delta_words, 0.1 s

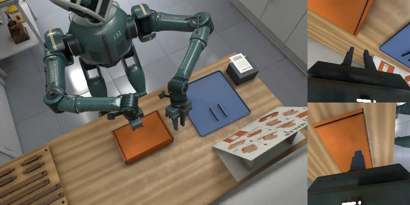R -116 986 399, -2 100 2, -43 -2 90, 0. L 84 970 384, 6 90 -43, 77 23 59, 30. Base. Camera 1121, -3 89 46, 100 3 0

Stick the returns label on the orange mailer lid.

R right 18 up 21 near 42 ccw 1 open 1 L right 25 up 1 away 40 tipnear 4 ccw 8 B500500500
